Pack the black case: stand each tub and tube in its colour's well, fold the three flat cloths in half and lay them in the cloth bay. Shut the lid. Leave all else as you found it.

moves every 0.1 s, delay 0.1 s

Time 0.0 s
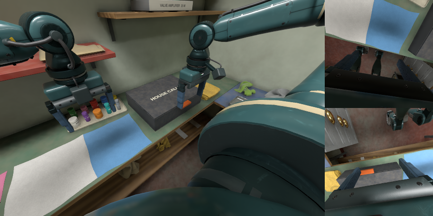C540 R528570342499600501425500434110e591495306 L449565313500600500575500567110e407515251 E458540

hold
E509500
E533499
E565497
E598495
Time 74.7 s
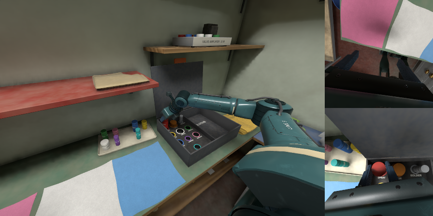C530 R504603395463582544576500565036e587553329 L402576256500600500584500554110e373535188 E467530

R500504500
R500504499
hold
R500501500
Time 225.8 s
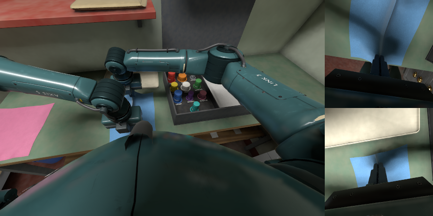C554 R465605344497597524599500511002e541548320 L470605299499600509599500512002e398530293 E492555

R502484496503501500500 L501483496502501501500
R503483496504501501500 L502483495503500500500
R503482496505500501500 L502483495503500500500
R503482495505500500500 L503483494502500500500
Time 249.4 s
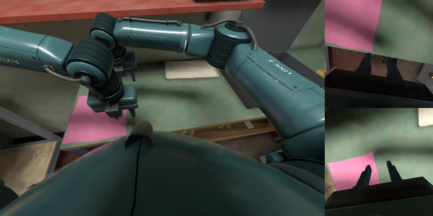C554 R463586348496596528599500512045e538538321 L469586303498599513599500513045e396514289 E492555

B498529500
B498528500
B498526500
B498525500
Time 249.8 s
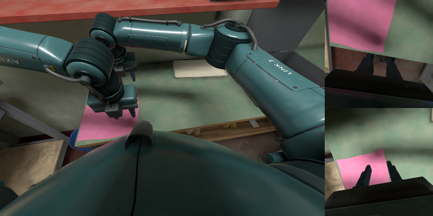C554 R463586348496596528599500512045e538538321 L469586303498599513599500513045e396514289 E492555

B499524500
B499522500
B499520500
B499518500
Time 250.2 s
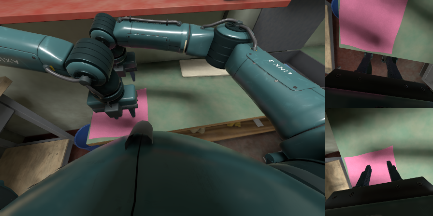C555 R463586348496596528599500512045e539538321 L469586303498599513599500513045e397514289 E492555

B499517500
B499515500
B499513500
B499511500
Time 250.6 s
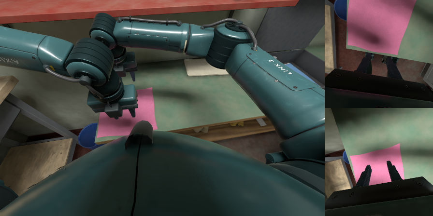C554 R463586348496596528599500512045e539538321 L469586303498599513599500513045e397514289 E492555

B499510500
B499508500
B500506500
B500504500
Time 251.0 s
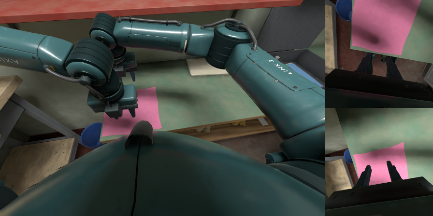C554 R463586348496596528599500512045e540538321 L469586303498599513599500513045e398514289 E492555

hold
hold
hold
hold
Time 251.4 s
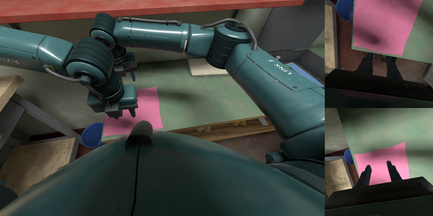C554 R463586348496596528599500512045e540538321 L469586303498599513599500513045e398514289 E492555

hold
R500504501 L500504501
R500510502499500500500 L500510502499500500500
R499518504497500499500 L500518505
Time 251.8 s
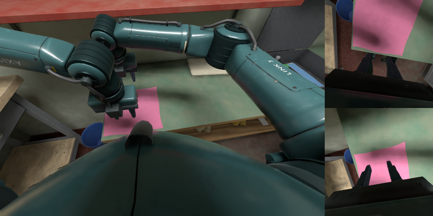C554 R463588348496596528599500512045e540539321 L469588303498599512599500513045e398515290 E492555

R499524505497500499500 L499525506498500500500
R498527506497499500500 L499529507498500499500
R498528506496499500500 L500530507498500499500
R499527505 L500528506498499500500
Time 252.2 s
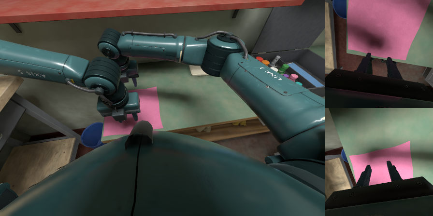C554 R463600351497597522599500513045e537546320 L469600306499600509599500513045e399523293 E492555

R500526504498500500500 L500526505
R500524502 L500524503
R499521501499500500500 L500522502500500499500e502511503
R499518500 L500518500e501508502
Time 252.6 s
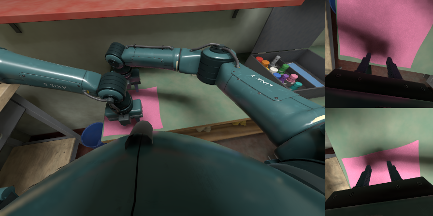C554 R463610352497598520599500513045e536551319 L469611308499600508599500514045e400529295 E492555

R500514500 L500513500e502506502
R501509500 L500509500
R500505500 L500506500
R500503500 L500503500
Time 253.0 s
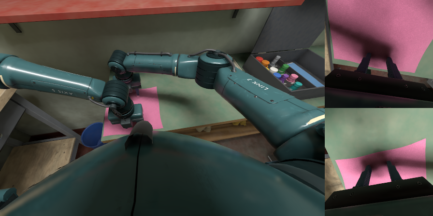C554 R463615352497598520599500513045e535553318 L469616308499600508599500514045e401531296 E492555

R500503500 L500503500
hold
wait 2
R500503500500500499492 L500503500499500500491
hold
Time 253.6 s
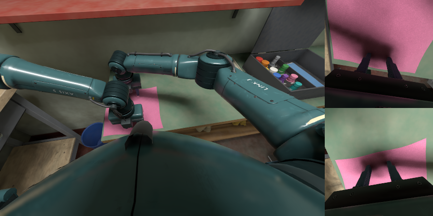C554 R462615352497598520599500513041e535553318 L469616308499600508599500514039e401531296 E492555

L499503500500500500490
hold
L499503500500500500509
hold
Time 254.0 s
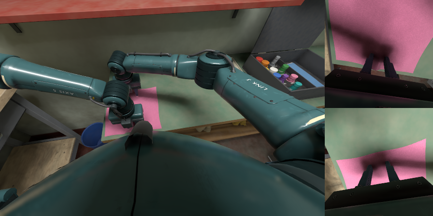C554 R462615352497598520599500513037e535553318 L469616308499600508599500514032e401531296 E492555

hold
hold
R502503501500500499492 L499503499500500500490
L499503499500500500490
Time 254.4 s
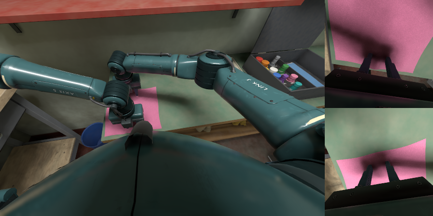C554 R462615352497598520599500513035e535553318 L469616308499600508599500514037e401531296 E492555

hold
L499503500499500500503
R502503501499500500493 L500503500499500500494
L500503500500500500500
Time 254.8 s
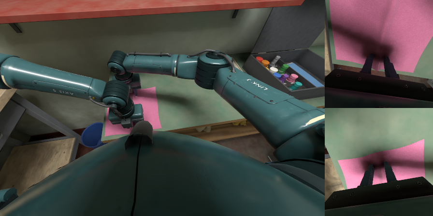C554 R462615352497598520599501514023e535553318 L469616308499600507599500514026e401531296 E492555

R502503500500500499500
hold
hold
R501503500500501499493 L499503500500500500492
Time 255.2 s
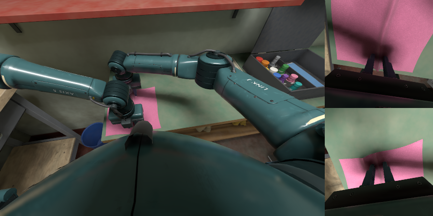C554 R462615352497598520599500514023e535553318 L469616308499600508599500514024e401531296 E492555

hold
hold
hold
R501503501499500500493 L499503500500500500493
hold
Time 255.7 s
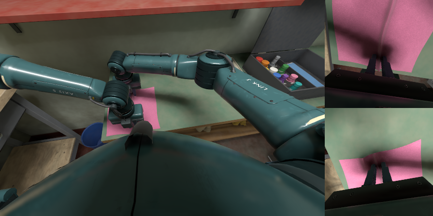C554 R462615352497598520599500513012e535553318 L469616308499600508599500514012e401531296 E492555

hold
hold
R501503500500500499495 L500503500499500500495
L500503500499500500495
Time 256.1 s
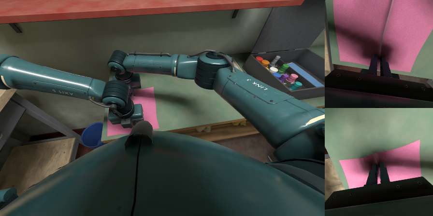C554 R462615352497598520599500513002e535553318 L469616308499600508599500514002e401531296 E492555

R501503500500500500500 L499503500500500500500
hold
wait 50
R501502500 L499501500
R501500500 L499499500
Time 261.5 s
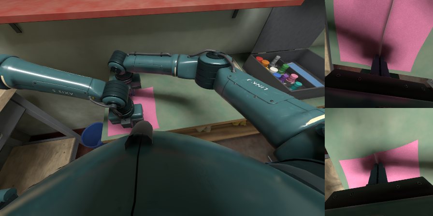C554 R462615352497598520599500513002e535553318 L469616308499600508599500514002e401531296 E492555

R501496500 L500495499
R500491500501500500500 L500490499
R500488499 L500487500501500500500
R500487499501500500500 L500486500
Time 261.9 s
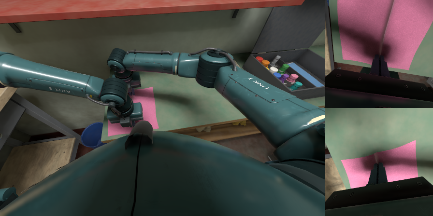C554 R463611352497598521599500513002e536552319 L469612308499600508599500514002e400529295 E492555

R500486499501500500500 L500486500
R500486499501500500500 L500485499
R500486499502500500500e503489502 L501485498501500501500
R501486498502500500500 L501485498
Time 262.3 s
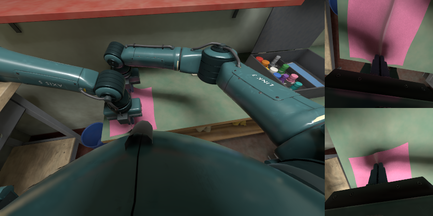C554 R463605351497597523599500513002e537548320 L469605307499600509599500514002e400525294 E492555

R503485495503500500500 L502485496502500500500
R503484494503500501500 L502484493502500500500
R503483492504500501500 L502483491502500501500
R504482491504500500500 L504482491503500500500
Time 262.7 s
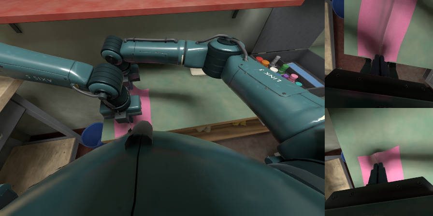C554 R464598349496596528599500513002e540545321 L470598304498599512599500514002e400521293 E492555

R505482490504501500500 L505482489503501500500
R506482489504501501500 L505482488
R508482488504500501500 L507483487501500501500
R509483487503500500500 L508483486e509483500
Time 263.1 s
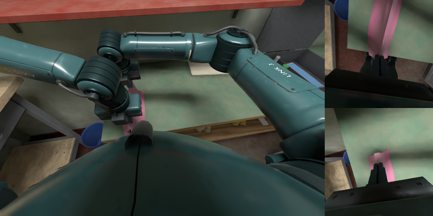C554 R467590344495594534599500513002e544541322 L472590299498599516599500513002e401516292 E492555

R511482485503501500500 L509483484500501500500e509484500
R511481484503501500500 L510482483
R511482486502501500500 L510482485499501500500
R511481489502501500500 L510481488499501500500
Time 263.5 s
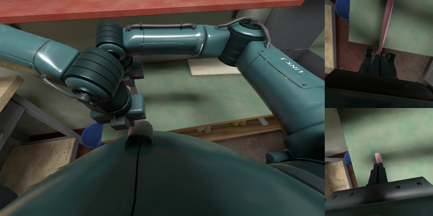C554 R471582337496592538599500511002e549536322 L476582292498599516599500512002e405509292 E492555

R510480493501501500500 L509480492
R509479497 L508479496500501500500
R508479501500501500500 L507479500
R507479503500501500500 L506479501499501500500
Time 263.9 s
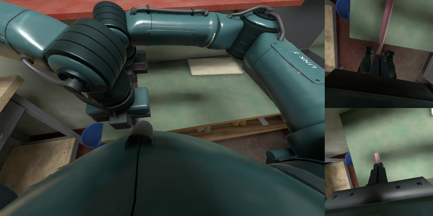C554 R475573335496592539599500510002e552532322 L480573290498599516599500511002e408504292 E492555

R507478504499501499500 L506478502
R507478503499501499500 L506478502500501500500e502488494
R506480503500501500500e505485498 L505480502
R506483503500501500500e507483498 L504483502500501500500
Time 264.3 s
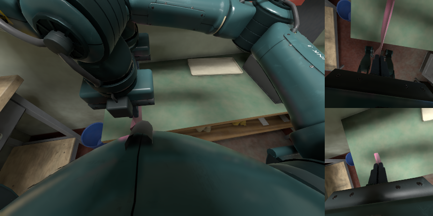C554 R478563336497592538600500509002e554526322 L482563291499599515600500509002e409499289 E492555

R504488502e506485498 L503488501
R502493502e504488498 L502493501
R501497501e500492498 L501497500
hold
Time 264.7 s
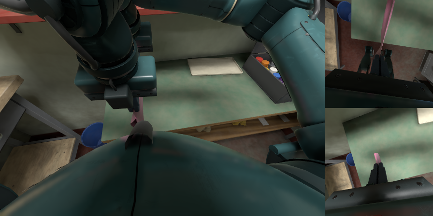C554 R480559336497592538600500508002e555521321 L483559291499599515600500509002e410498289 E492555

L500500500
hold
hold
hold
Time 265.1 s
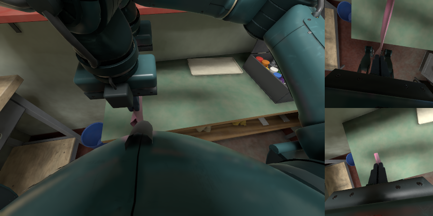C554 R480559336497592538600500508002e555520321 L483559292499599515600500509002e410498289 E492555

hold
hold
hold
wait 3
B500498500
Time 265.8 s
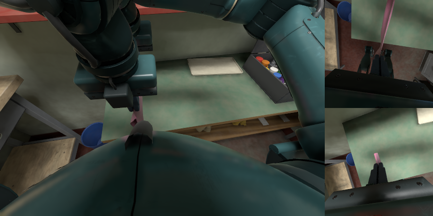C554 R480559336497592538600500508002e555521321 L483559292499599515600500509002e410498289 E492555

B500496500
B500494500
B501492500
B501490500
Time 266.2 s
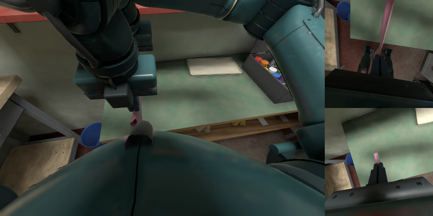C554 R480559336497592538600500508002e555521321 L483559292499599515600500509002e410498289 E492555

B501488500
B501487500
B501485500
B501483500
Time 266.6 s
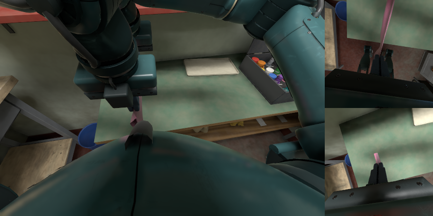C554 R480559336497592538600500508002e555521321 L483559292499599515600500509002e410498289 E492555

B501482500
B501480500
B501478500
B502477500
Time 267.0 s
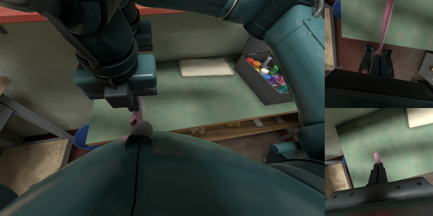C554 R480559336497592538600500508002e555521321 L483559292499599515600500509002e410498289 E492555

B502475500
B502474500
B501472500
B501471500
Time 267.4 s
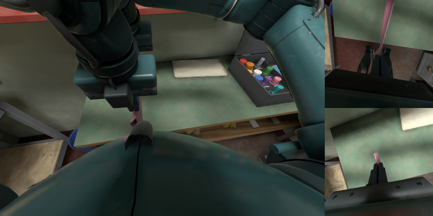C554 R480559336497592538600500508002e555521321 L483559292499599515600500509002e410498289 E492555

B502469500
B502468499
B502467499
B502466500
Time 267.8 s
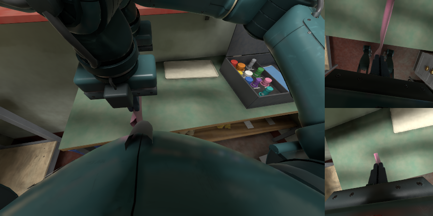C555 R480559336497592538600500508002e555521321 L483559292499599515600500509002e410498289 E492555

B503466500
B503464500
B502463500
B502463500
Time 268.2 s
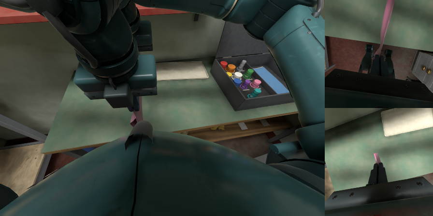C555 R480559336497592538600500508002e555521321 L483559292499599515600500509002e410498289 E492555

B502462500
B503462500
B503461500
B503460500
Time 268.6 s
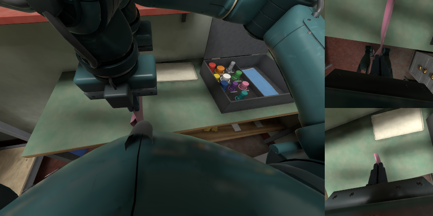C554 R480559336497592538600500508002e555521321 L483559292499599515600500509002e410498289 E492555

B502460500
B502460500
B502460500
B503460500
